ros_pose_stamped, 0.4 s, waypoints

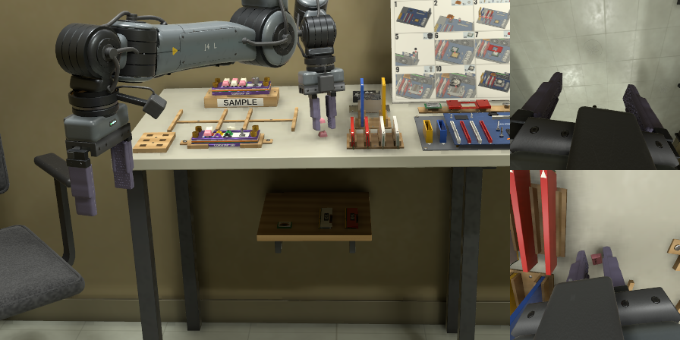R 88 -170 33, -8 12 -99, 82 57 0, 25. L 166 627 169, 0 0 -100, 0 -100 0, 94. Base. Camera -470 1595 616, 36 -87 -35, -93 -37 -5
right_pose: {position: {x: 0.0878, y: -0.1701, z: 0.0328}, orientation: {x: -0.463, y: -0.883, z: -0.032, w: 0.063}}
right_gripper: {position: 0.0249}
left_pose: {position: {x: 0.1661, y: 0.6269, z: 0.1690}, orientation: {x: -1.000, y: 0.000, z: 0.000, w: 0.000}}
left_gripper: {position: 0.0940}
base: {forward: 0.0000, left: 0.0000, turn_left: 0.000}

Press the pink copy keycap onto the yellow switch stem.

right_pose: {position: {x: 0.0882, y: -0.1707, z: 0.0168}, orientation: {x: -0.463, y: -0.884, z: -0.032, w: 0.063}}
left_pose: {position: {x: 0.1661, y: 0.6269, z: 0.1689}, orientation: {x: -1.000, y: 0.000, z: 0.000, w: 0.000}}
base: {forward: -0.0001, left: 0.0000, turn_left: 0.000}
